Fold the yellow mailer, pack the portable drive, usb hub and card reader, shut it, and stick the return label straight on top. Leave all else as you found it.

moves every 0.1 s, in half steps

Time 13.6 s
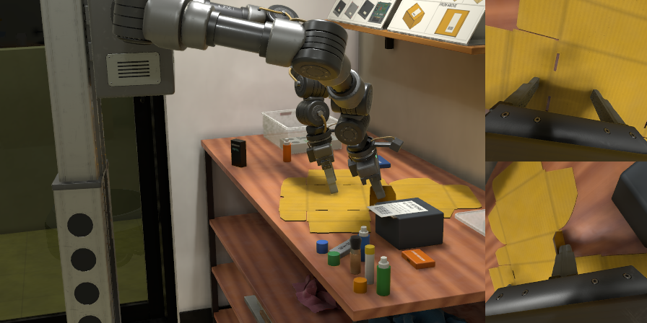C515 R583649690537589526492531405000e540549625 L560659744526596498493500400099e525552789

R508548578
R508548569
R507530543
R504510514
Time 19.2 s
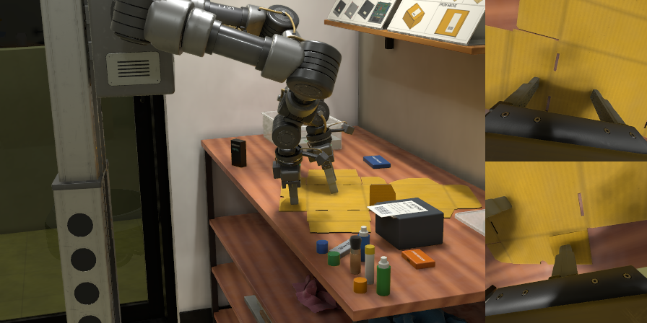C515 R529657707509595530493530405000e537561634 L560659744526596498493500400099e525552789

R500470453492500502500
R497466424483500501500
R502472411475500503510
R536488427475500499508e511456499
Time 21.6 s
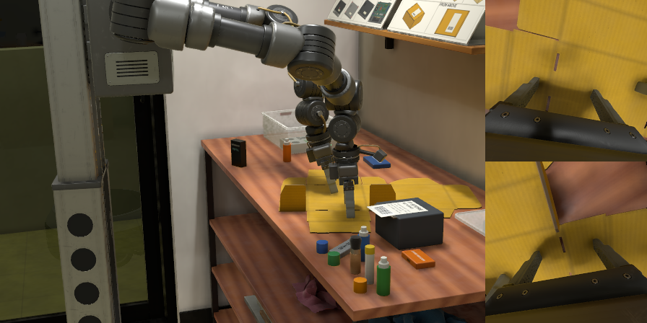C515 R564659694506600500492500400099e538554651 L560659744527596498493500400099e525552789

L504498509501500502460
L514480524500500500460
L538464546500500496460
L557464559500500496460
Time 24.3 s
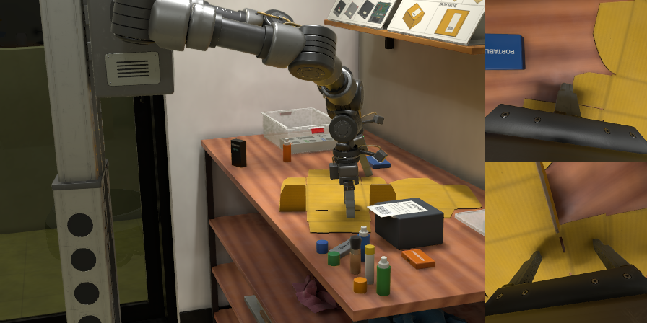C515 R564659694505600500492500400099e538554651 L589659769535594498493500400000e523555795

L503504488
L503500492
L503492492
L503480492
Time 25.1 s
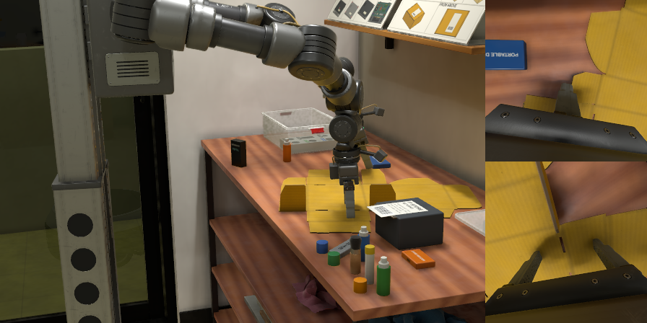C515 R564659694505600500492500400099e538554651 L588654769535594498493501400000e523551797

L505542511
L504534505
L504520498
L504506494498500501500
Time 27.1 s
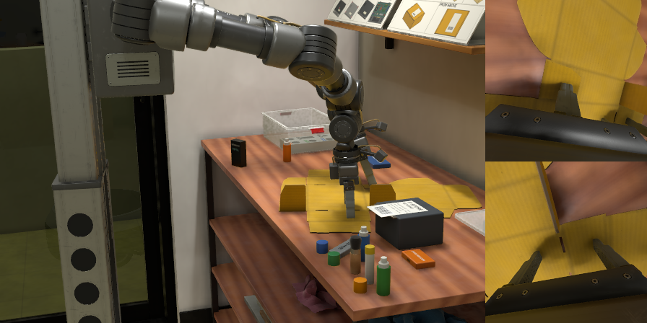C515 R564659694505600500492500400099e538554651 L586657738533589469493469405000e523559791

L506488522504500500500
L509472547509500500500
L512468576517500499500
L506476592522500500500
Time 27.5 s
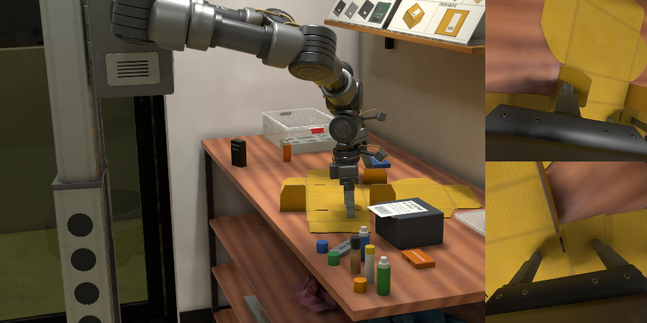C515 R564659694505600500492500400099e538554651 L587651749533591476493477403000e523554795

L474490585520500506500
L440500569516500510500
L418506556511502515500
L416506556510502515500
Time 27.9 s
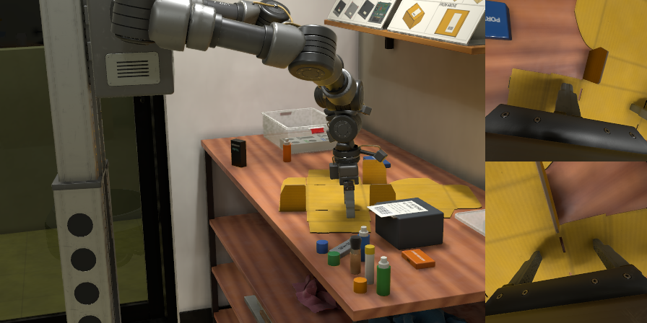C515 R564659694505600500492500400099e538554651 L574650763527595486493487401000e520548806

L416508551510502515500e482478546
L415510545510502515500
L412514538510500515500
L406518531511500515500
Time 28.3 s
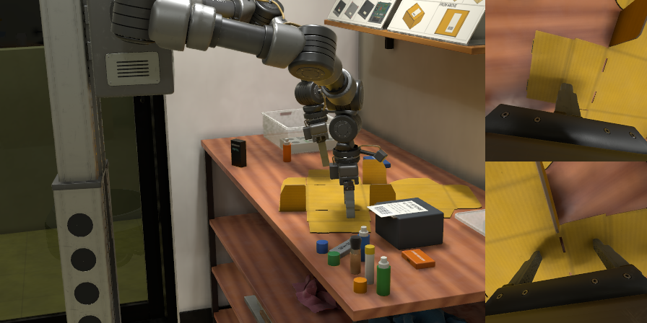C515 R564659694505600500492500400099e538554651 L555651771518598492494493400000e516545816

L406522525511502515500
L410524520510502515500
L429528514507500514500
L451532508505500511500
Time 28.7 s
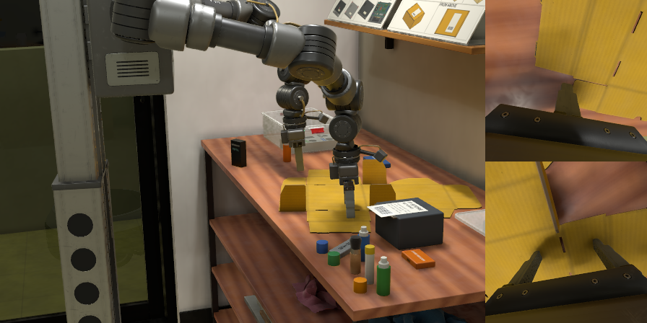C515 R564659694505600500492500400099e538554651 L537656775509600498493499400000e513547819

L474534501
L495528498e504512489
L503518496
L506508493
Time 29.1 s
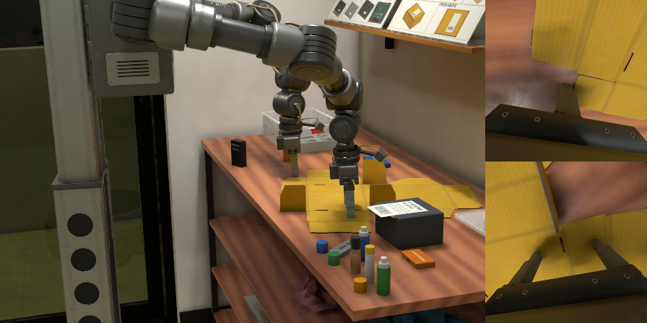C515 R564659694505600500492500400099e538554651 L535660775507600499493500400000e513549818

L503506488
L502504481
L503504483
L504502489
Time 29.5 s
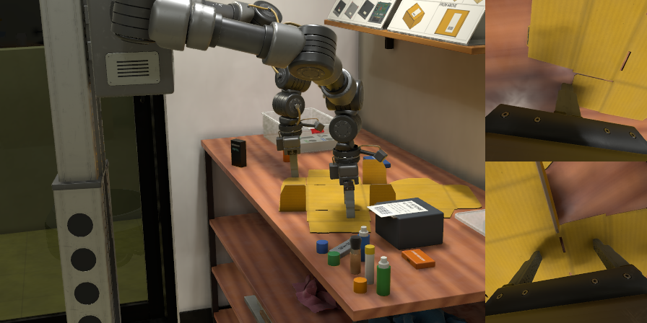C515 R564659694505600500492500400099e538554651 L534660773507600500493501400000e514550816

L505492491
L505480491
L505468487
L504468485
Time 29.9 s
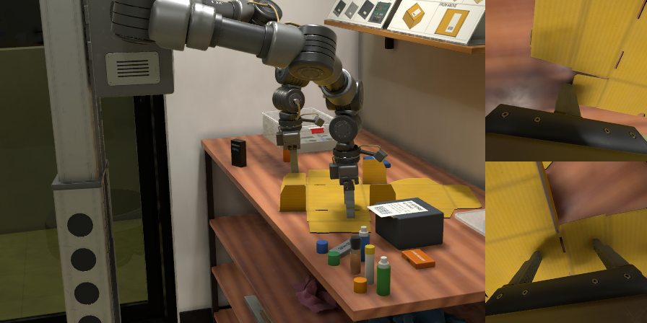C515 R564659694505600500492500400099e538554651 L534655773507600500493501400000e514547817

L504492494
L504524505
L506538508
L506532504
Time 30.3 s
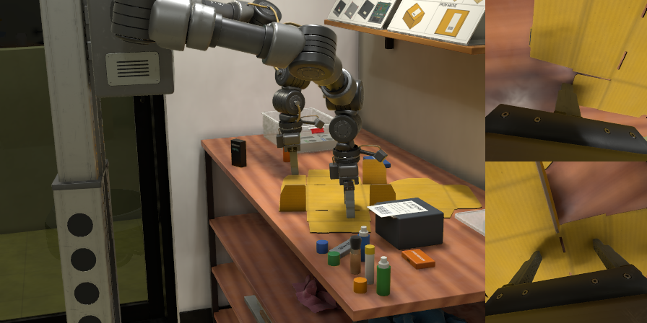C515 R564659694505600500492500400099e538554651 L535659774507600499493500400000e514549818

L505518497500500500500
L503506492500500500500
L503492492492500502500
L504480489483500501500
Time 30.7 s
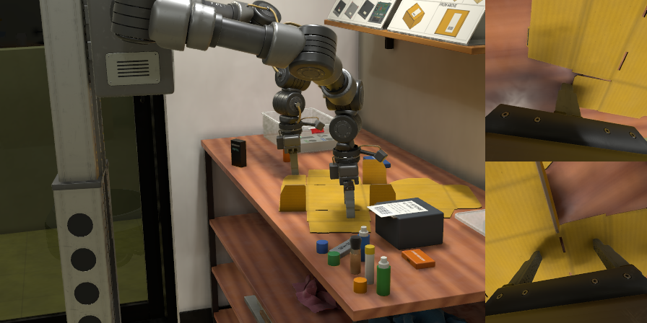C515 R564659694505600500492500400099e538554651 L535658773507600497493497400000e513550818

L502472486477500502500
L503468483475502503500
L500468478473502504500
L501472473475500503500
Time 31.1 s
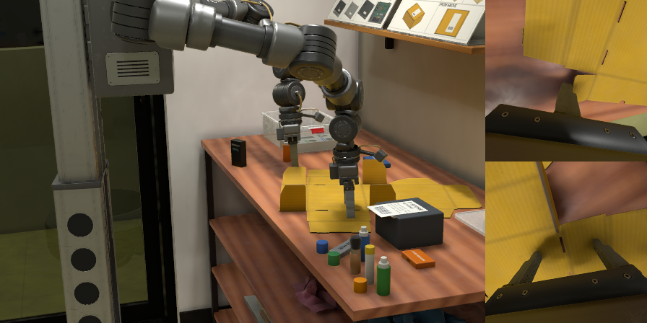C515 R564659694505600500492500400099e538554651 L534652770506598480493481402000e508547826

L502478466477500502500
L500486458479500503500
L499498447486500502500e508504489
L499508436e523510469
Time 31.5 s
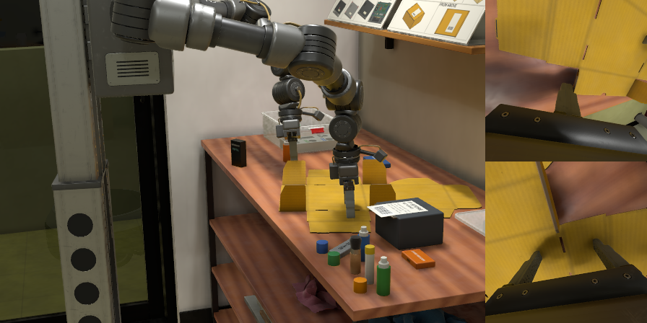C515 R564659694505600500492500400099e538554651 L534649761505595469493469405000e506547828

L498520426
L500532420
L498546421
L499544432
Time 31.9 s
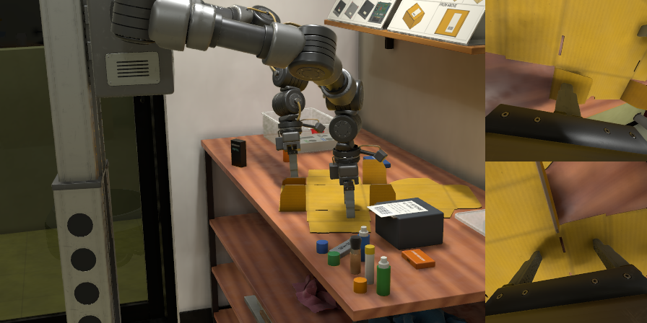C515 R564659694505600500492500400099e538554651 L533656746505595469493469405000e513553817

L502528457
L504512485
hold
hold
L505506497
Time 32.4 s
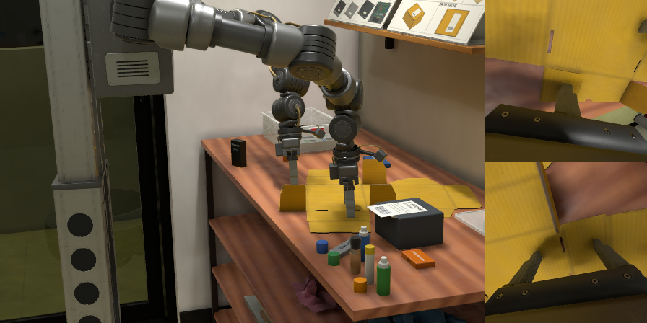C515 R564659694505600500492500400099e538554651 L532658742505595469493470405000e515556813

L505504502
L507488519503500501500
L508472545508500498500
L512468576517500499500
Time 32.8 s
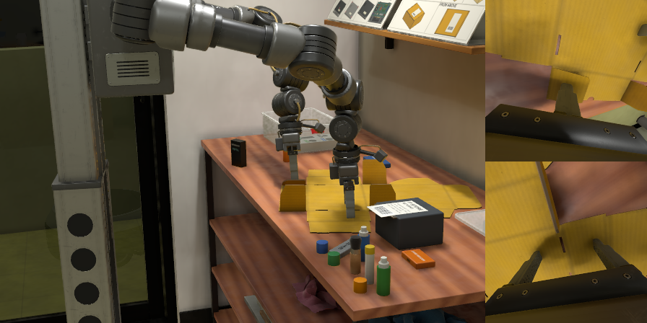C515 R564659694505600500492500400099e538554651 L533654748506596473493473404000e514553815

L506474592524500500500e498446528
L484482574525500501500
L455490541523500502500
L441504506521500503500
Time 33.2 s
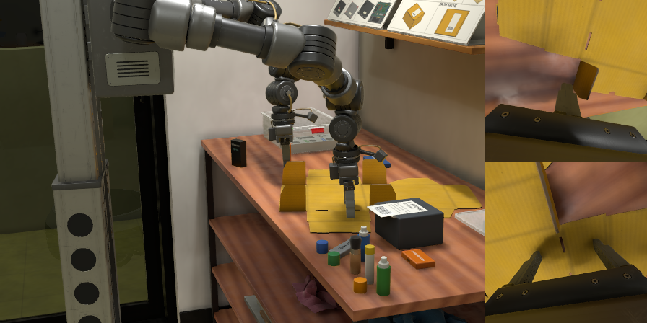C515 R564659694505600500492500400099e538554651 L526650760505599489493489401000e514546818

L448516483519500502500
L462522471517502503500
L476522472512502503500
L491514482507500501500
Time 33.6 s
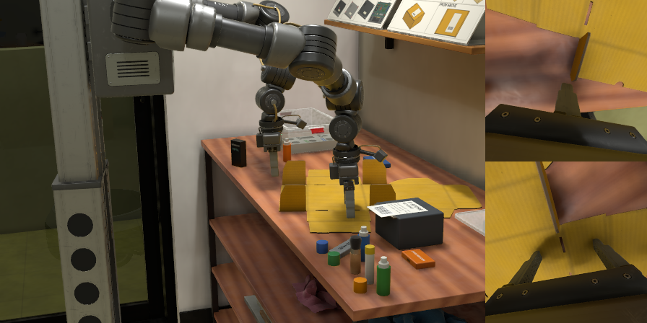C515 R564659694505600500492500400099e538554651 L519653755504600499492499400000e519549808

hold
hold
hold
L514502498499500503500
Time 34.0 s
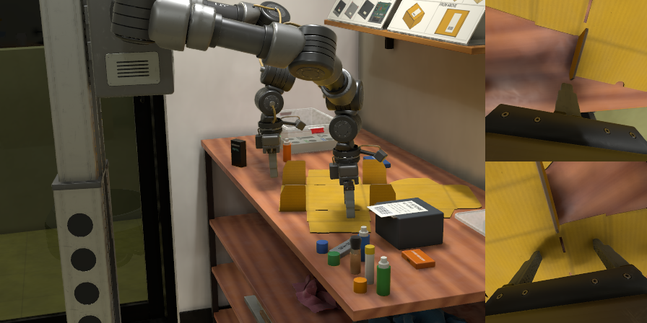C515 R564659694505600500492500400099e538554651 L518654755504600500493500400000e520550806

L524500495500500504500
L524496495
L521494497
L520484500
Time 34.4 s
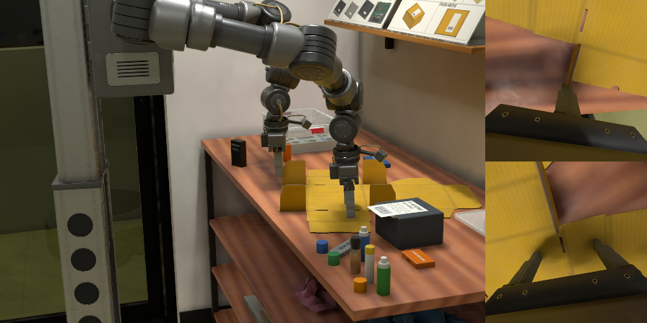C515 R564659694505600500492500400099e538554651 L522652754503600500493500400000e521549805

L524474500
L532466498
L540464496
L551466496
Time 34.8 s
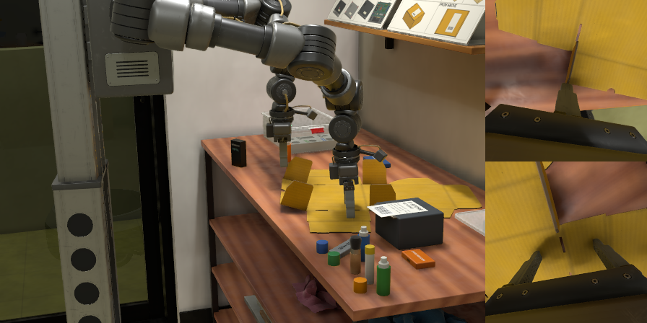C515 R564659694505600500492500400099e538554651 L526645754502600500493500400000e522543805

L560472496e508468489
L568480494e510468484
L571488495e509478482
L573498494e508492480
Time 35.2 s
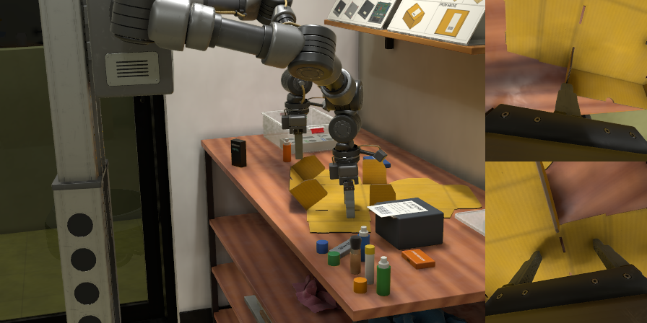C515 R564659694505600500492500400099e538554651 L538640753502600500493500400000e524537802

L573506494
L568512494
L560516496
L549518497
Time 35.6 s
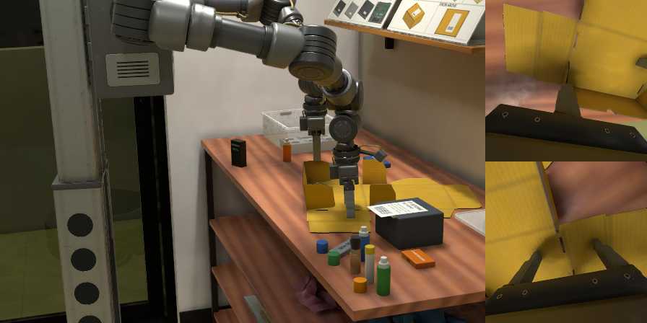C515 R564659694505600500492500400099e538554650 L550642752502600500493500400000e525538797

R502528499499500498500 L539518497
R502526499498500486500 L524514500
R502526499496500473500e497506495
R502526499497500466500
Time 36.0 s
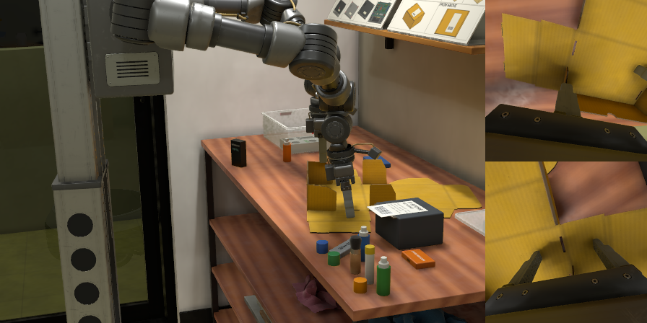C515 R564659694517599499492500400099e539553649 L553643752503600500493500400000e526539795

R500524500495500467500 L507508501
R500524500496500469500
R501524502497500475500
R501526502499500483500
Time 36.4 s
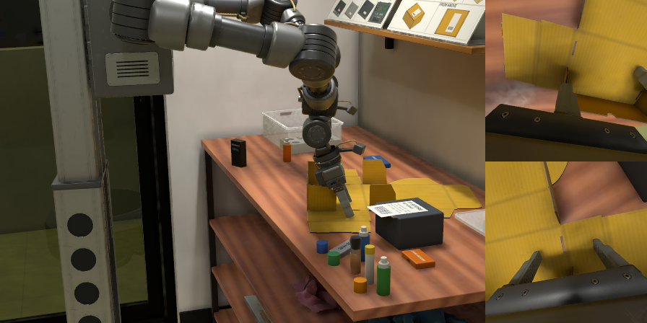C515 R563659694538592497492500400099e539554649 L553643752502600500493500400000e526539795

R501526502499500489500 L507504501
L506486504500500496500
L512466506500500491500
L545464501498502487500
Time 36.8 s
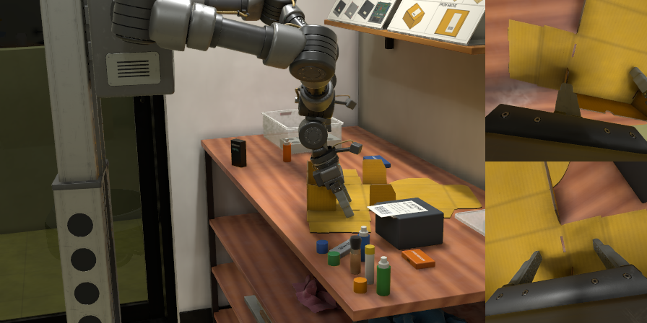C515 R563659694541591497492500400099e538554650 L554638752507600500493500400000e526537797

L584478495497500484500
L611494492499500483500
L617500491499500483500
L615506490499500483500
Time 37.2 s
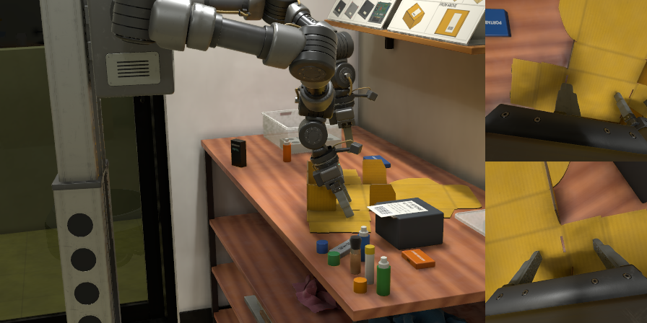C515 R563659694541591497492500400099e538554650 L575636751518598498492500400000e527536791

L613514491499500483500
L615518490499500483500
L611524492499500483500
L590548493498500481500
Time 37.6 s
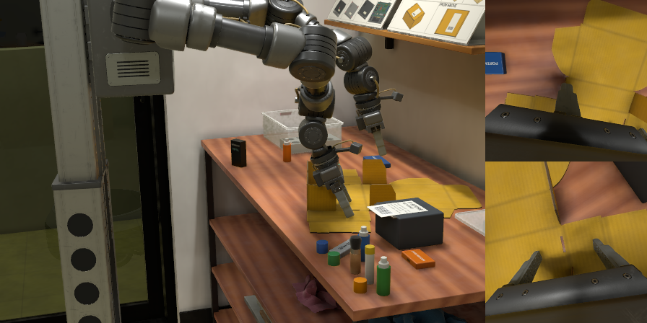C515 R563659694541591497492500400099e538554650 L597639749530595497492500400000e529542778

L563572497500500480500
L529578500499500483500
L510568502498500487500
L499544503
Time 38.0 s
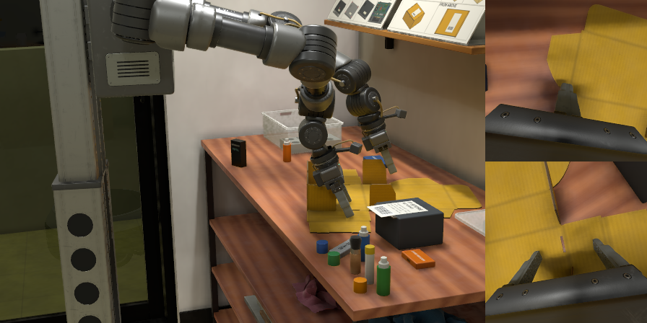C515 R563659694541591497492500400099e538554650 L602652749539592497492500400000e527555772

hold
hold
hold
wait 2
L503508501
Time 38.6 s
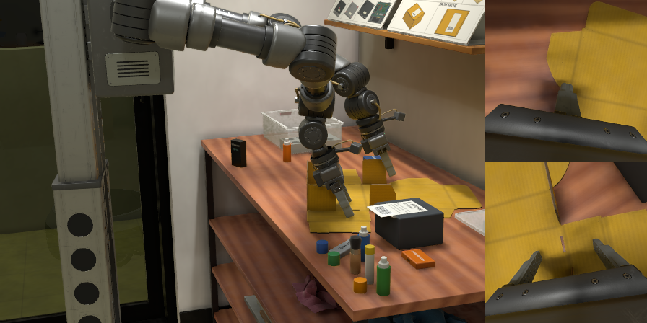C515 R563659694541591497492500400099e538554650 L602653749540592497492500400000e526556773

hold
hold
L496508500
L489506501
L485504501500500500500
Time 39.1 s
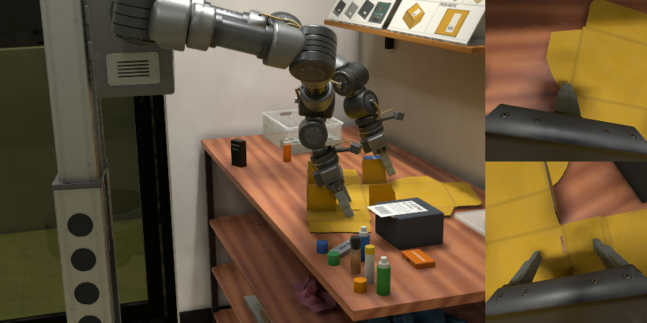C515 R563659694541591497492500400099e538554650 L601652749541591497493500400000e527556774

L480504500
L476496500500500500500e503474530
L472490502499502498500e505470538
L468482502500502496500e501470548
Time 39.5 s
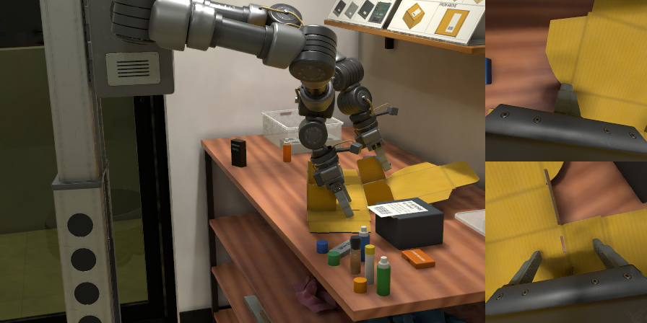C515 R563659694541591497492500400099e538554650 L598648749544590497492500400000e527550780

L466478503500500496500e497472550
L462476505497500495500
L458478504497500495500
L452484505500502496500
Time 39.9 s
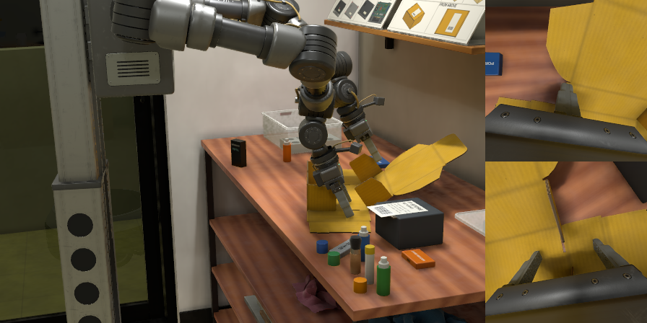C515 R563659694541591497492500400099e538554650 L591641750550587496493500400000e526545791

L447492505501502497500
L445500506499500498500
L443506507498500496500
L448514507498500496500
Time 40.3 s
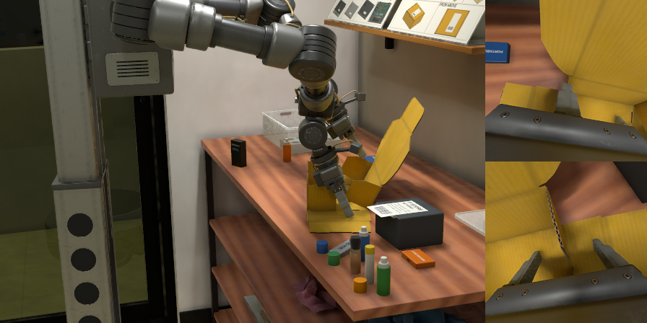C515 R563659694541591497492500400099e538554650 L580639750555584496493500400000e524542799

L452518507501500497500
L463522506501500497500
L473520504e495508509
L486516502e499502503
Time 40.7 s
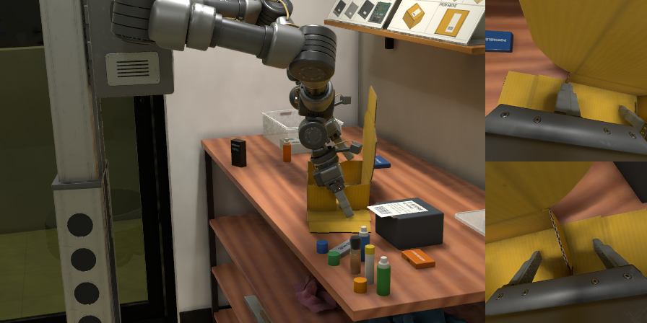C515 R563659694541591497492500400099e538554650 L572641751557582496493500400000e522544803

hold
hold
hold
R503524501 L502506504
R503522501500500500460 L500506504
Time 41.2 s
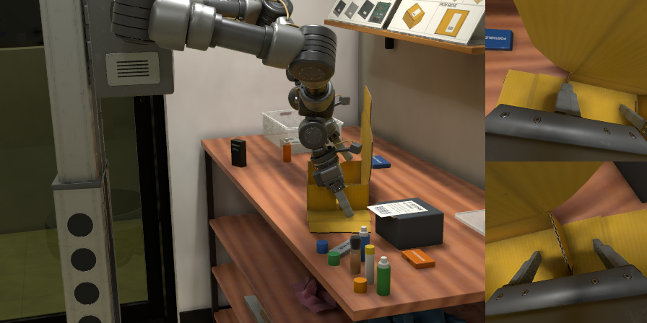C515 R563659694541591497492500400099e538554650 L572641751557582496493500400000e522543803

R503522501500500500460
R503522501500500500460
R502522499500500500460
R502522499499500498460
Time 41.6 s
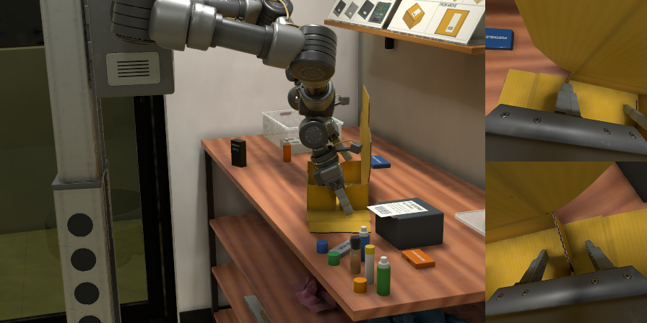C515 R563658695540591497492500400064e538554650 L571641752557582496493500400000e522543803

R500522496499500498460 L504506500500500500500
R501522497500500500460
R502522495499500498460 L503506501
R503522496499500498469
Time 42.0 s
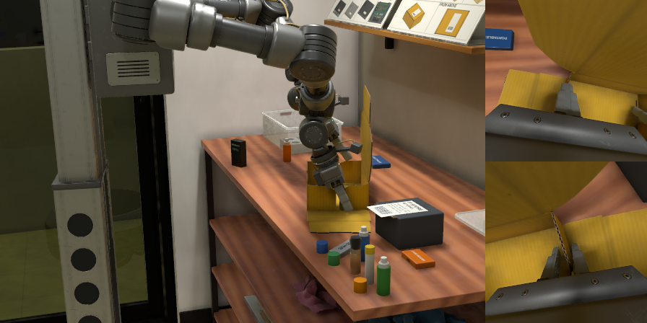C515 R563658695540591497492500400016e538554650 L571641752557582496493500400000e522543804

hold
hold
hold
L503502501499500503500
L498486505494500505500
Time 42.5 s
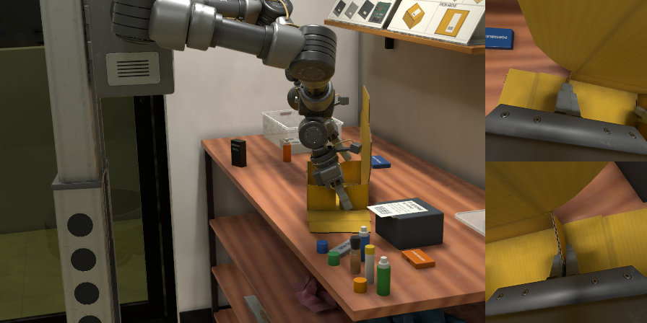C515 R563658695541591497492500400003e538554650 L571641752556583495492499400000e522543804

L494470516486502509500
L491472542478502510500
L487488566474504515500
L486506582470504516500
